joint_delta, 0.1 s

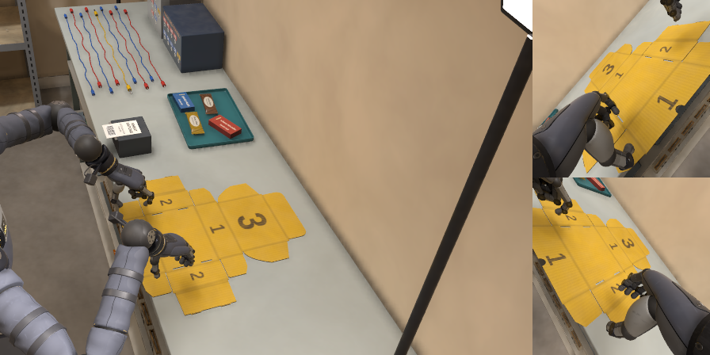R joints 56 56 -40 123 68 -84 27, 489 -207 103, 0 0 -100, 89 47 0, 60, tips 15 10 125, 21 85 126, 4 85 125, -12 85 122, -27 85 109. L joints 70 40 -68 130 48 -88 62, 466 75 67, 5 -2 -100, -94 33 -5, 38, tips 16 -10 116, 15 -82 114, 6 -43 74, -10 -40 66, -22 -39 60. Torso joints 613. Base. Camera 215 -1194 1260, 36 68 -64, 92 -39 10

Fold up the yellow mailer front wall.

R504464485447526526395493t500499500i500501500m500499500r500498500l500500500 L476471459509447540489497t500499498i500501500m500500499r500500501l501500500
